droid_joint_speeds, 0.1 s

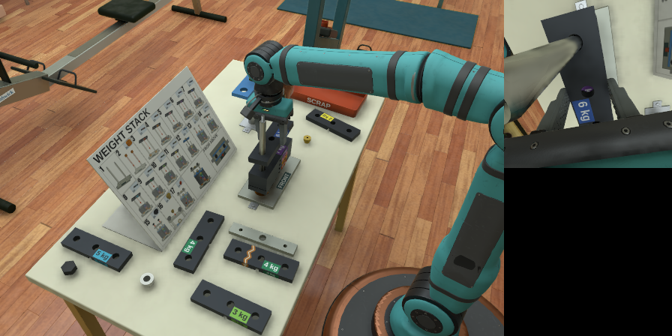R joints -32 -3 108 -1 80 79, 517 284 160, -6 -6 -100, 72 69 -9, 54. Base. Camera -282 629 914, 67 -24 -71, -34 -94 0

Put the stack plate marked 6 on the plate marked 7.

[-0.04, 0.13, -0.11, -0.07, 0.30, 0.04, 0.56, 0.000, 0.000, 0.00]
